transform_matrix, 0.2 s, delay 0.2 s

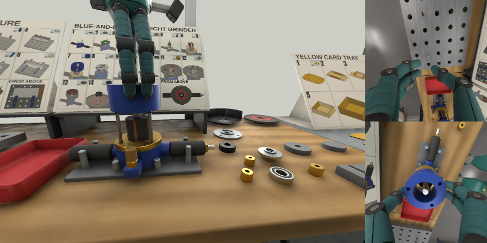R 423 43 147, 0 0 -100, -95 -30 0, 74, tips 0 -48 146, 12 42 146, -12 43 146. L 373 452 195, 0 0 -100, 98 -17 0, 19, tips 0 19 145, 12 -18 146, -12 -18 147. Base. Head -6 16. Camera 190 -10 149, 96 -10 -27, -11 -99 0
right matrix: 0.301 -0.954 0.002 0.423 -0.954 -0.301 0.002 0.043 -0.002 -0.002 -1.000 0.147; gripper: 0.074; thumb: 0.000 -0.048 0.146; index: 0.012 0.042 0.146; middle: -0.012 0.043 0.146
left matrix: 0.173 0.985 0.003 0.373 0.985 -0.173 0.001 0.452 0.001 0.003 -1.000 0.195; gripper: 0.019; thumb: 0.000 0.019 0.145; index: 0.012 -0.018 0.146; middle: -0.012 -0.018 0.147
base: 0.000 0.000 0.000
head: -0.107 0.276

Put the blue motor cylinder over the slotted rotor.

right matrix: 0.301 -0.954 0.001 0.422 -0.954 -0.301 0.001 0.044 -0.001 -0.002 -1.000 0.140; gripper: 0.060; thumb: 0.000 -0.019 0.141; index: 0.012 0.017 0.142; middle: -0.012 0.019 0.143
left matrix: 0.173 0.985 0.004 0.372 0.985 -0.173 0.001 0.452 0.001 0.003 -1.000 0.195; thumb: 0.000 0.020 0.145; index: 0.012 -0.019 0.146
